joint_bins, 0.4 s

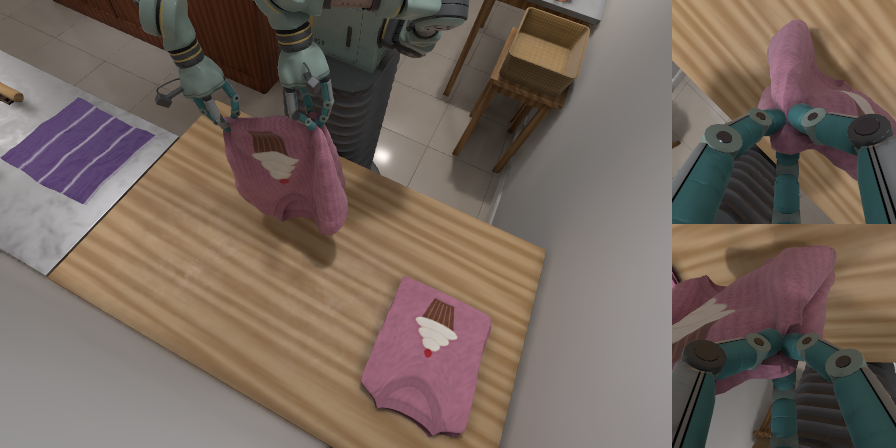R joints 113 25 -92 79 -92 99 -17, 550 -49 371, 5 35 -93, -72 -63 -28, 4, tips 0 -10 146, 2 4 147, -13 8 145. L joints 136 17 -112 79 -112 132 -13, 509 159 457, 12 33 -94, 96 -29 2, 5, tips 0 12 146, 3 -4 147, -14 -5 145. Torso joints 370. Base. Camera 963 391 1003, -43 -15 -89, -45 89 7

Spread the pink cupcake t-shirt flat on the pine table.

130 141 128 146 117 120 175 41 128 128 128 128 128 128 128 128 128 118 127 140 117 124 96 109 36 128 128 128 128 128 128 128 128 128 128 128 128 128
